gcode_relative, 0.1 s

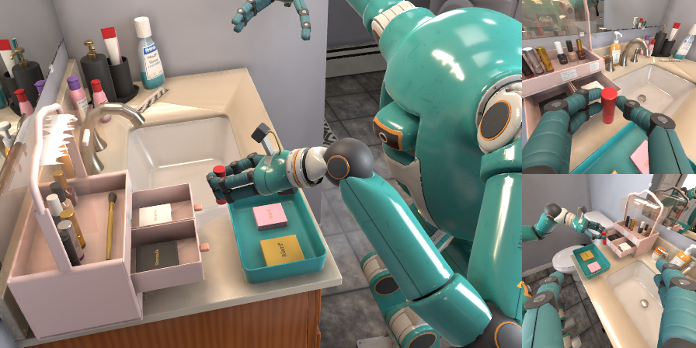R 371 -160 313, 49 73 -49, 85 -51 9, 126, tips 0 -75 146, 12 74 147, -12 74 147. L 528 130 167, 72 -58 -37, -63 -78 0, 17, tips 0 17 145, 12 -16 146, -12 -17 146. Camera 573 783 642, -14 -80 -59, -98 20 -5

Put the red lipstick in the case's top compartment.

T2 G91 G1 X18.0 Y-0.1 Z10.1 A0.0 B0.1 C4.1 S1.8
